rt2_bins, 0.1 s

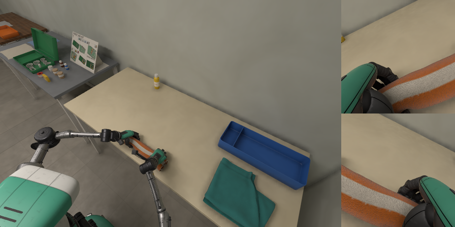R 645 -82 825, 9 26 -96, 100 1 9, 58, tips 15 10 124, 21 83 125, 4 83 125, -12 84 122, -27 86 109. L 644 94 825, 9 -26 -96, -100 -2 -9, 44, tips 15 -20 124, 21 -78 125, 4 -80 125, -12 -74 122, -27 -77 109. Base. Camera 304 -437 1761, 55 39 -74, 59 -80 1

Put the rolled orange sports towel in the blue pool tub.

0 127 128 128 128 128 128 116 128 130 128 128 128 128 128 129 128 128 125 128 128 125 128 128 128 128 128 128 128 135 128 130 129 128 127 128 128 128 128 128 126 128 128 127 128 128 128 128
